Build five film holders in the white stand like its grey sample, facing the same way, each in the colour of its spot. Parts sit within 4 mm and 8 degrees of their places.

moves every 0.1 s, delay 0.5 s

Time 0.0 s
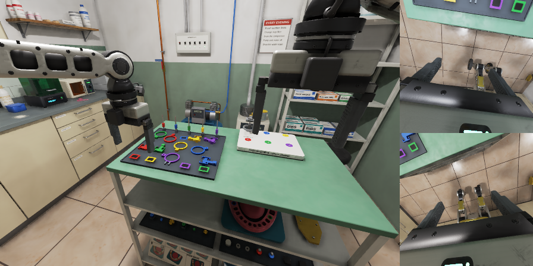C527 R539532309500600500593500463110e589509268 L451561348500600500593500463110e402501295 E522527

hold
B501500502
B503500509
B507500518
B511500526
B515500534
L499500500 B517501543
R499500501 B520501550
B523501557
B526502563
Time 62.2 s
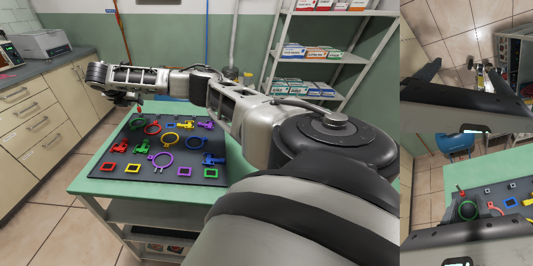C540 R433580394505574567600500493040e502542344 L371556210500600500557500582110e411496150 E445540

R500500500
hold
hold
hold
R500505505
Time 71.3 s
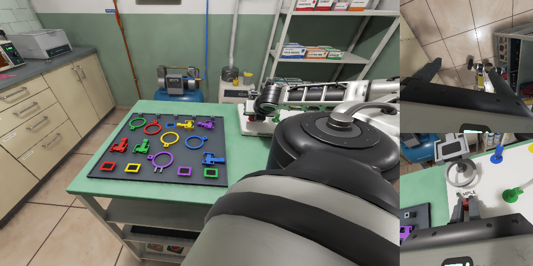C540 R556594394507572569600500490012e597529306 L371555210500600500557500582110e411496150 E445540

R500500500500500500524
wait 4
R499495494
R499489488499500501500
R498484483
R495482482500501500500
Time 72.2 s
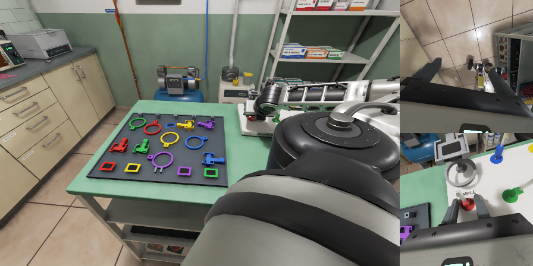C540 R556594394507572569600500490036e597529306 L371555210500600500557500582110e411496150 E445540

R485486482499505500500
R474491484497510500500
R468494486495514501500
R469495487495516501500
R471497487495517501500
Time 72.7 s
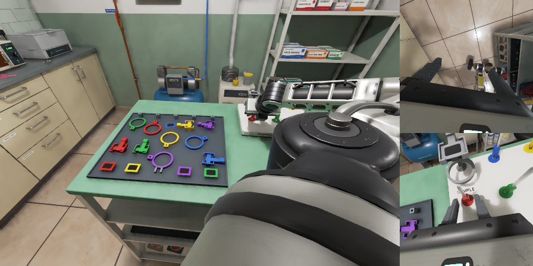C540 R555590389506573568600501490036e599527302 L371555210500600500557500582110e411496150 E445540

R473499488495517501500
R474500489495517502500
R475500489495517503500
R475501489495517503500
R475501489496517502500
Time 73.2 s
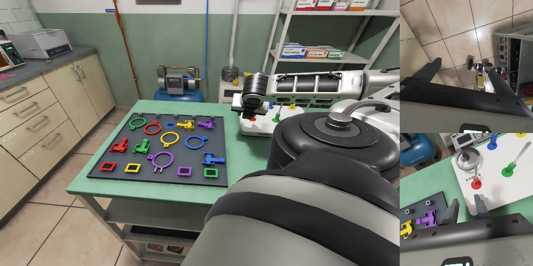C540 R542585380518577562596501471036e594528312 L371555210500600500557500582110e411496150 E445540

R474502489496517503500
R474503488496517504500
R473504488496517504500
R471505487497517504500
R468506487497517504500
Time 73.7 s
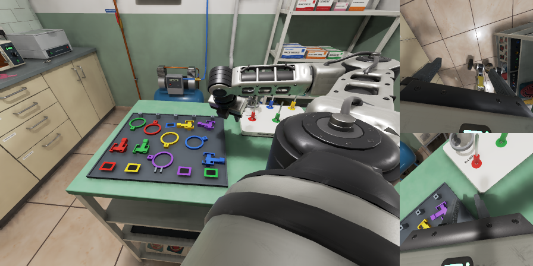C540 R528584374532583546581500442036e580531331 L371555210500600500557500582110e411496150 E445540

R467507486497516504500
R471509488498512503500
R479510492499508502500e480499508
R491511497499505501500
R500511501500502501500
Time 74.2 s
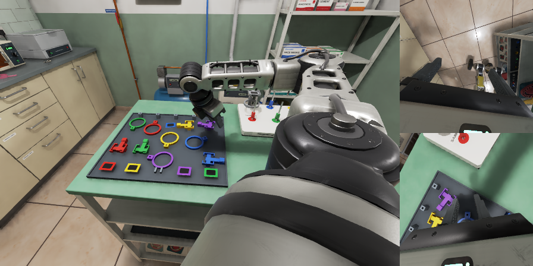C540 R513586367539588528559500419036e563533342 L371555210500600500557500582110e411496150 E445540

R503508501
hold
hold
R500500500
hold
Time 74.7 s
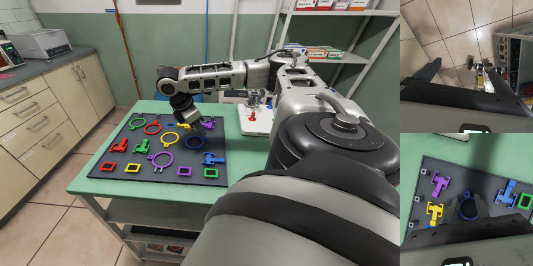C540 R501591362540590517541499409036e550533347 L371556210500600500557500582110e411496150 E445540

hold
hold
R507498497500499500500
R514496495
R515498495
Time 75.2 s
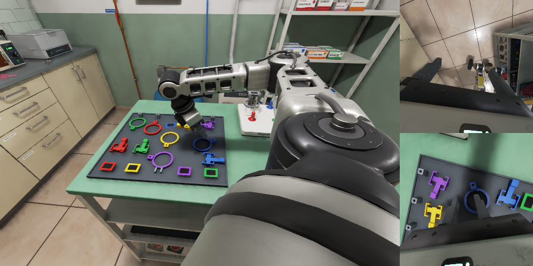C540 R501593363539590517541500409036e551534347 L371555210500600500557500582110e411496150 E445540

R511502495500499499500
R506503497
hold
hold
hold
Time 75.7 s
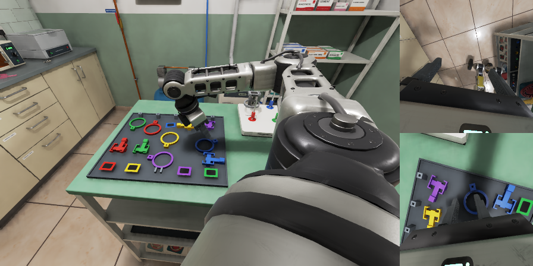C540 R505592361539590518541500409036e554534346 L371555210500600500557500582110e411496150 E445540

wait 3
R506504499
R513509499501500501500
R516514500
R514517501
R510516501
R506512502
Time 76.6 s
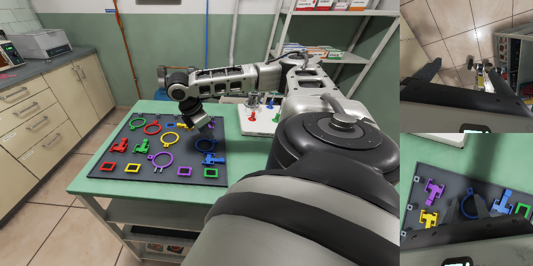C540 R507593360540590518542499409036e557534345 L371555210500600500557500582110e411496150 E445540

R503506501
R501502500
hold
hold
R500500500500500500464
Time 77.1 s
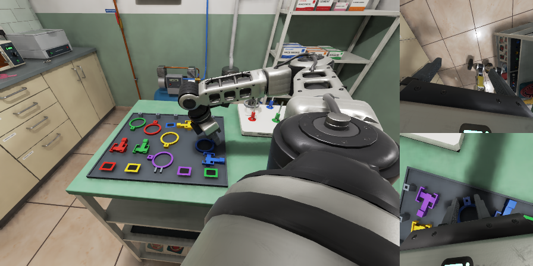C540 R514600360539590519542501409036e562534343 L371555210500600500557500582110e411496150 E445540

hold
hold
hold
R500497500
R500493500
R499488500
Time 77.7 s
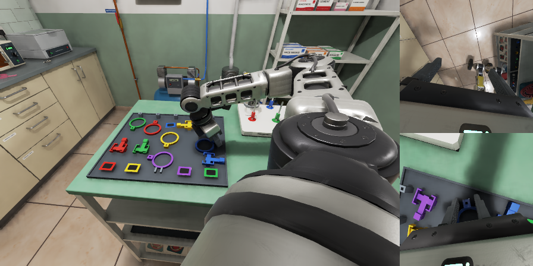C540 R515602361539590519542501409035e563534342 L371555210500600500557500582110e411496150 E445540

R499486500
R500488500
hold
hold
R500500500
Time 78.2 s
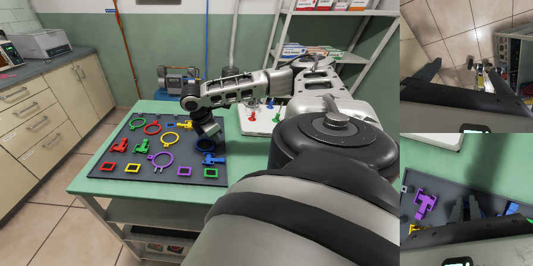C540 R515600361539590519542501409015e563534342 L371555210500600500557500582110e411496150 E445540

hold
R501497502
R504492504500499500500
R512487510500497500500
R523482518500494500500
R531479525500491500500
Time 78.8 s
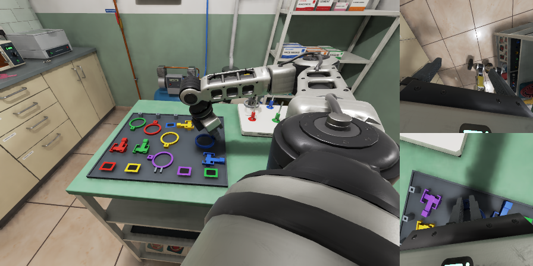C540 R515596361539590519542500409015e564533342 L371555210500600500557500582110e411496150 E445540

R535478530500488500500
R536478531500485499500
R536477531501483499500e526501478
R536478531501483500500
R535479530500482500500
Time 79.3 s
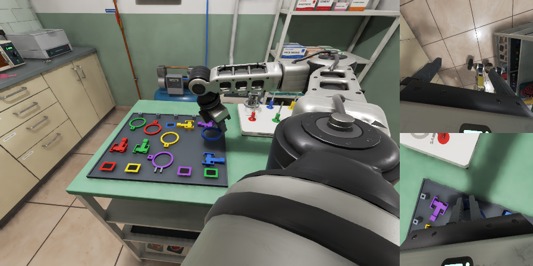C540 R522589366537590521548500412015e569532339 L371555210500600500557500582110e411496150 E445540

R534481529500482499500
R533483528500482499500
R533486528500482500500e511502487
R533490528501482500500e508504490
R534493529501482500500
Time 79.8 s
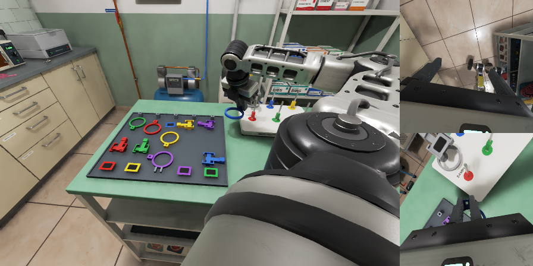C540 R541577383530590531571501430015e584531327 L371555209500600500557500582110e411496150 E445540

R535495531501482499500
R537496532500483499500
R538496531500484499500
R534497529501486500500
R528497524501490500500
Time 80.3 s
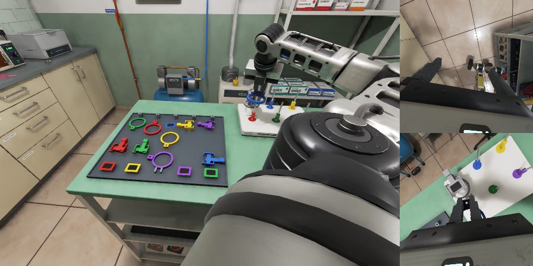C540 R560570399518590539591501458015e590532319 L371555210500600500557500582110e411496150 E445540

R520500517500494499500
R511503510500497499500
R505504505
hold
hold
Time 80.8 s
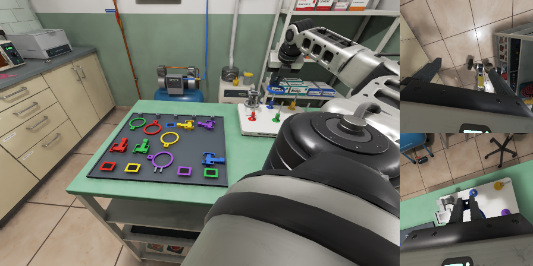C540 R579567415506590543599501485015e589531321 L371555210500600500557500582110e411496150 E445540

R499500500
hold
hold
hold
hold
hold
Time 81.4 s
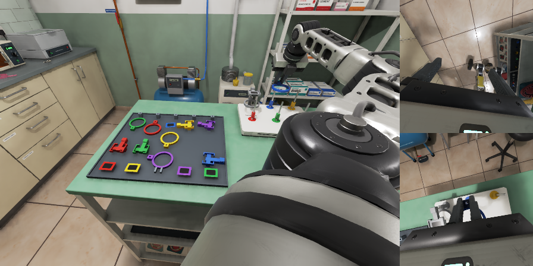C540 R584568419505590543599500489015e586531324 L371555210500600500557500582110e411496150 E445540

hold
R499502500500499501500
R499504500
R499507499
R499508499500499500500
R499507499
R500507499
R500506500
R500506500
R500506500
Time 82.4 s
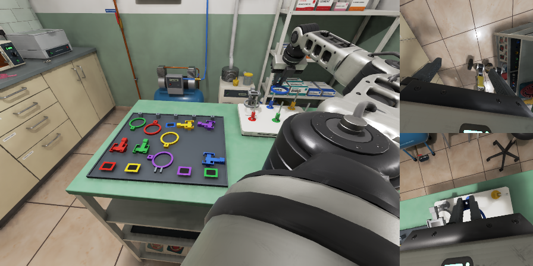C540 R583571419504590543599501490015e586532324 L371555210500600500557500582110e411496150 E445540

R500506500
R500504500
hold
hold
R500508500e501505499 Le500500500
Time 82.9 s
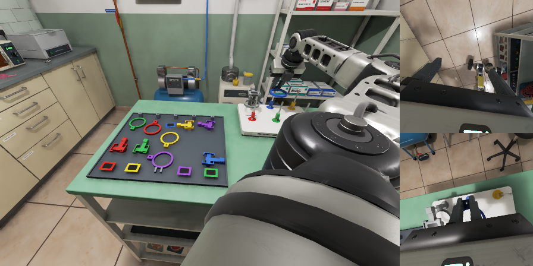C540 R583574419503590543600501491015e587532324 L371555210500600500557500582110e411496150 E445540

R500517499
R500522499
R500523499
R500520499
R500514500
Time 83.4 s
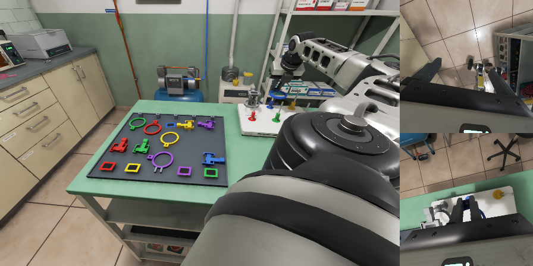C540 R583576419503590543600501491015e587532323 L371555210500600500557500582110e411496150 E445540

R500507500
hold
hold
hold
R500501500500500500521
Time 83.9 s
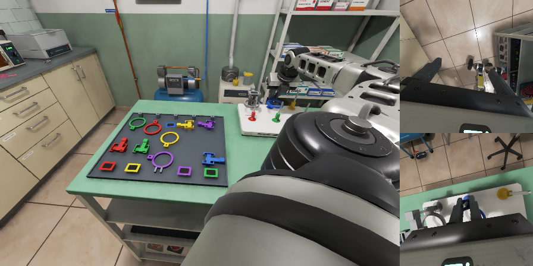C540 R583587418503590543600501491015e587534323 L371555210500600500557500582110e411496150 E445540

hold
hold
hold
R500495499
R499486496
R499476493
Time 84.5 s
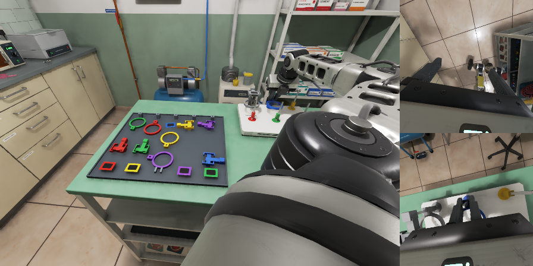C540 R583588419503590544600501491026e587534323 L371555210500600500557500582110e411496150 E445540

R499469491
R492468489500497500500
R481473487500492500500
R470478486499486500500
R462481484499480500500e503503494
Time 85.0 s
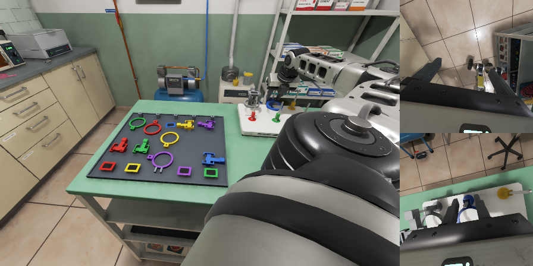C540 R583585418503590544600501491036e588534322 L371555210500600500557500582110e411496150 E445540

R459485483500476500500e503505495
R460488483500475500500
R462491484500474500500
R464493485500474500500
R466496486499474500500
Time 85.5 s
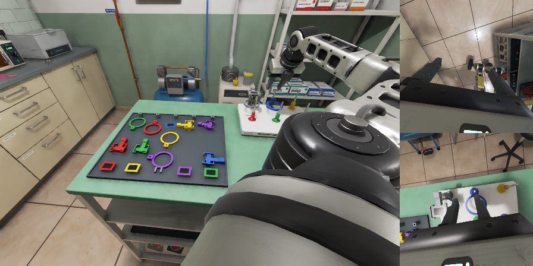C540 R575570411498590544600501502036e591532318 L371555210500600500557500582110e411496150 E445540

R467497486499474500500
R469498486500474501500
R470499486500474501500
R471501486500474500500
R471501486500474500500e491503512
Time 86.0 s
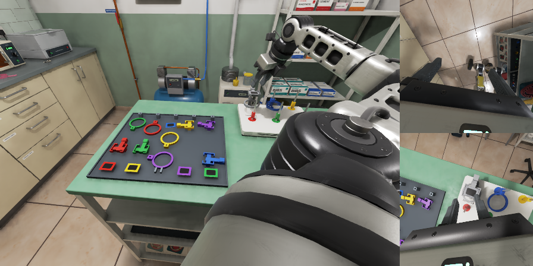C540 R554564402479590538588500548036e592533317 L371556210500600500557500582110e411496150 E445540

R472501486500475500500
R473502486500475500500
R473503486499474500500
R473503486499474500500
R474504487500474500500
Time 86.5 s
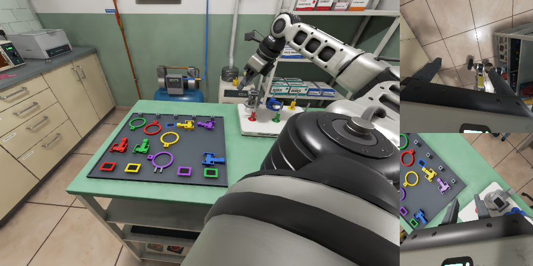C540 R537563394464590524555500584036e589534320 L371555210500600500557500582110e411496150 E445540

R475505486500474500500
R474506486500475500500
R474507486500475500500
R474508486500474500500
R474510486500474500500
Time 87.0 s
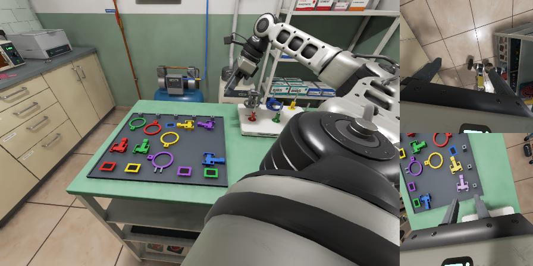C540 R522564387457590503509501600036e584534327 L371556210500600500557500582110e411496150 E445540

R474511485500474500500
R473511485500474501500
R472512485500475501500
R472515485500475500500
R470517485500474500500
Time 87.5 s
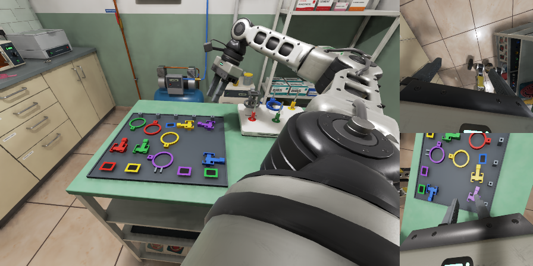C540 R508568379460590483461500592036e575532334 L371556210500600500557500582110e411496150 E445540

R468518484500474500500
R466520483500475500500e463500513 Le500500500
R464523482500475500500e460500512
R465522483500479500500
R470522485500484500500
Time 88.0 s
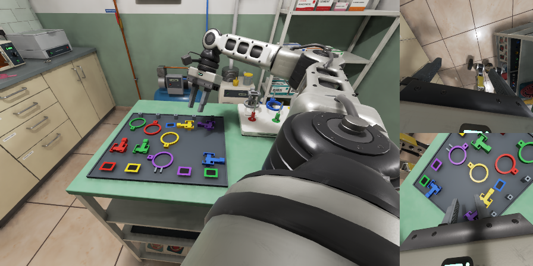C540 R493575371473590466422500563036e563531343 L371555210500600500557500582110e411496150 E445540

R480519488501490500500
R490516491
R497511494500499501500
hold
R500501500
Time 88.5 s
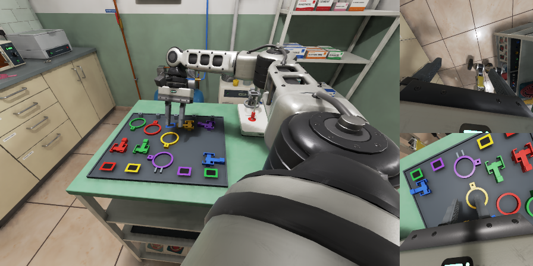C540 R475586361491590457402501521036e542532349 L371556210500600500557500582110e411496150 E445540

hold
hold
hold
hold
hold
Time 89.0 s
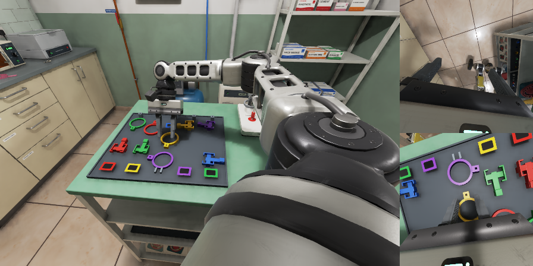C540 R469593357495590456401500511036e536535350 L371556210500600500557500582110e411496150 E445540

R500509494
R500518489501501500500
R500520489
R499517491
R499510495
R500503498
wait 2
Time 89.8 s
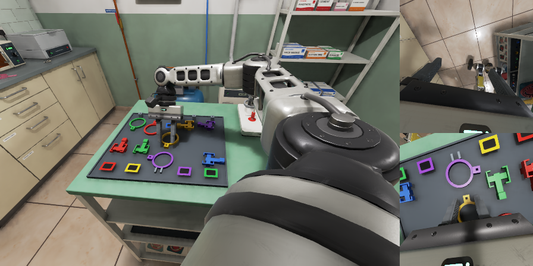C540 R469598354495590457401500512036e537536350 L371556210500600500557500582110e411496150 E445540

hold
R500500500500500500464
hold
hold
hold
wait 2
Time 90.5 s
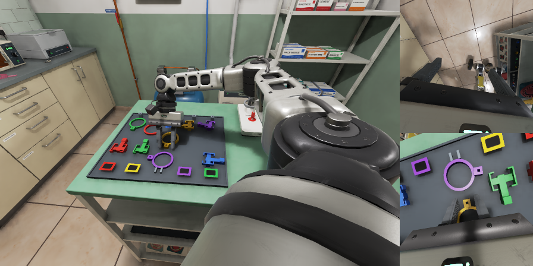C540 R469602352495590457401500512036e537537350 L371556210500600500557500582110e411496150 E445540

R500497500
R500493500
R500488500
R500485500
R500488500
R500494500
hold
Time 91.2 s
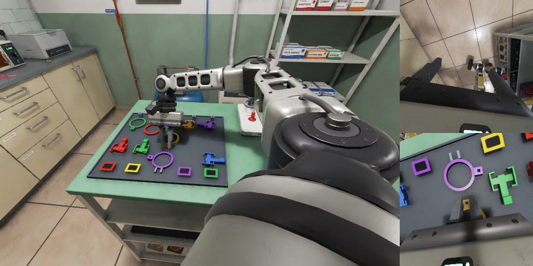C540 R469601352495590457401500512015e537537350 L371556210500600500557500582110e411496150 E445540

hold
hold
R503495502500501500500
R509488504500503500500
R522483510500508500500
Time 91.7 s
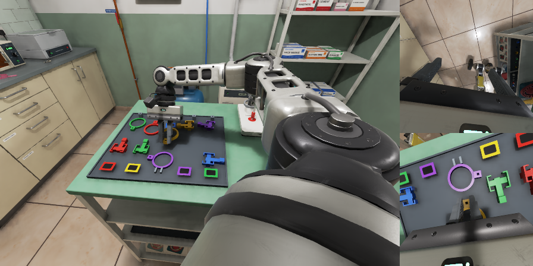C540 R469596352495590457401500512015e538536350 L371556210500600500557500582110e411496150 E445540

R533481515500514500500
R540479518499519500500
R542479519499522500500
R540481519500523500500
R537483518500523499500
R534484517500523499500
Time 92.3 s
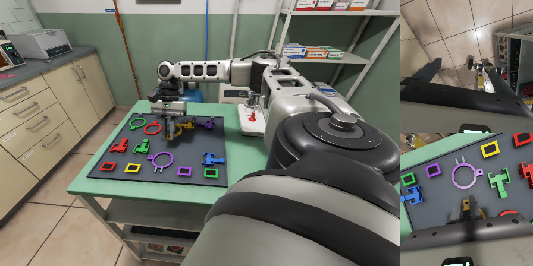C540 R474591355492590458402500518015e544534349 L371556210500600500557500582110e411496150 E445540

R533485516500523500500
R532486516500524500500e527502482
R531486516500524500500e522505483 Le500502500
R530487516500523500500
R530488516500523500500
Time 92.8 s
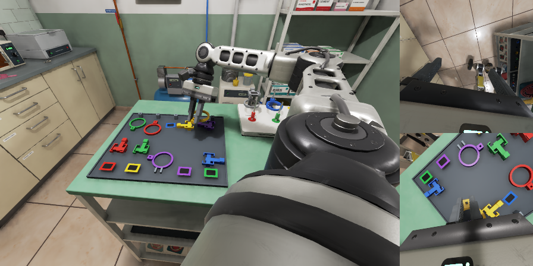C540 R495581365476590464417500556015e566532341 L371556210500600500557500582110e411496150 E445540

R530489515500523499500
R529489515500523500500
R529490515500523500500
R529490516500524500500
R528492516500524500500
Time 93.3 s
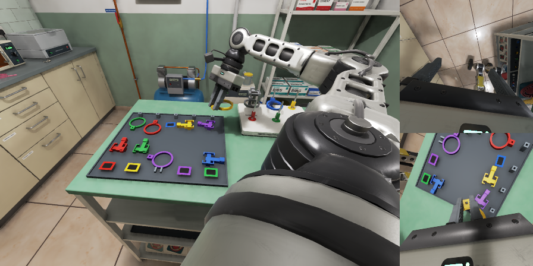C540 R512572374463590478449500586015e579532331 L371555210500600500557500582110e411496150 E445540

R529493515500523500500e508503489
R529495514500523500500
R530496515500523500500
R530497515500524499500
R530499515500524499500
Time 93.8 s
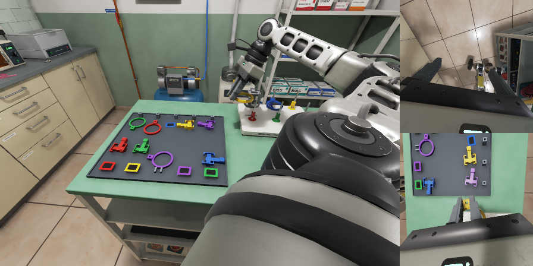C540 R528566382457590496492500600015e587533323 L371555210500600500557500582110e411496150 E445540

R531500515500523500500
R532500515500523500500
R532500515500524500500
R533501515500524500500e502500496
R534501515501523499500e502501496
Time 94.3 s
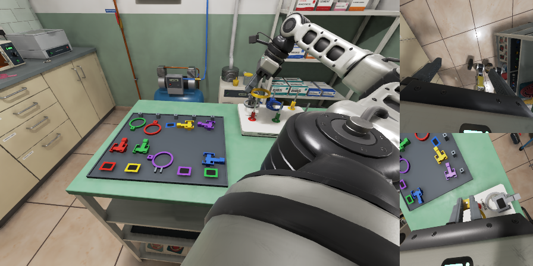C540 R544564390460590515536500593015e591533317 L371555210500600500557500582110e411496150 E445540

R535501516501523499500
R536501516500524500500
R537502516500524500500
R539503517500523499500
R542503518500523500500
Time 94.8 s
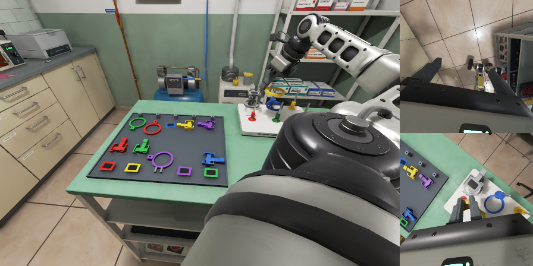C540 R562564399470590531573501569015e594532314 L371555210500600500557500582110e411496150 E445540

R545503519501523500500
R546503519501522499500
R542503517500519499500
R534503514500514499500
R522505509500508499500
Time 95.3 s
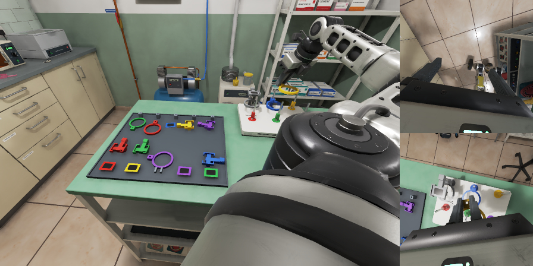C540 R582565407487590541595500531015e593531315 L371555210500600500557500582110e411496150 E445540

R512506505500504499500
hold
R501501501
R500500500
hold
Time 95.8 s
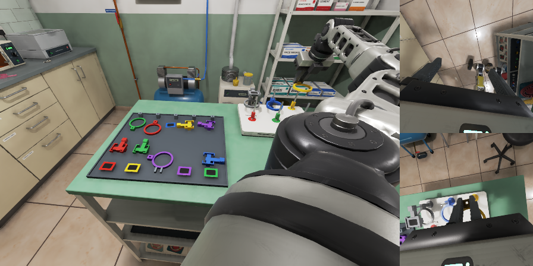C540 R605567417502590543600500494015e586529324 L371555210500600500557500582110e411496150 E445540

hold
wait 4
R500502499500501501500
R500504497
R500506497
R500508497
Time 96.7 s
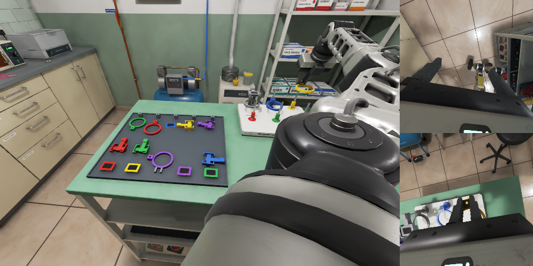C540 R608568418504590543600499491015e584529326 L371555210500600500557500582110e411496150 E445540

R500508497
R500507498
R500506499
R500506500
R500506500
R500506500
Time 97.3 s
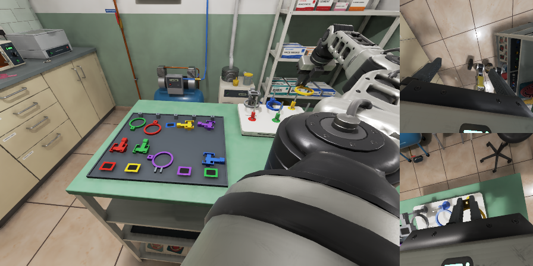C540 R608571417504590543599500490015e586530325 L371555210500600500557500582110e411496150 E445540

R500504500
hold
hold
hold
R500508500
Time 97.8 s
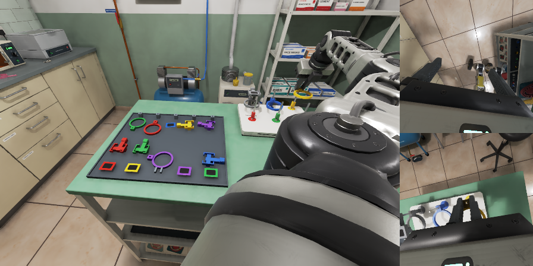C540 R608575416504590543599500490015e587531324 L371555210500600500557500582110e411496150 E445540

R501517500
R501522499501500500500
R501523499
R500519499
R500514500
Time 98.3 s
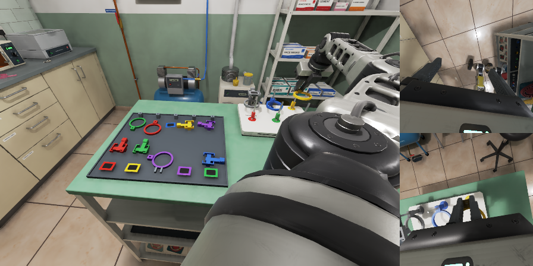C540 R608576417504590543599500490015e587531324 L371555210500600500557500582110e411496150 E445540

R500508499
hold
hold
hold
R500501500500500500500
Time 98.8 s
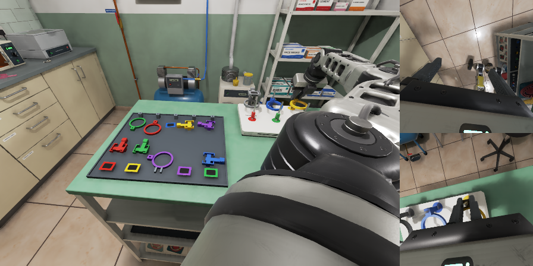C540 R608587416504590543599500490015e587534323 L371555210500600500557500582110e411496150 E445540

hold
hold
hold
R500500500
hold
hold
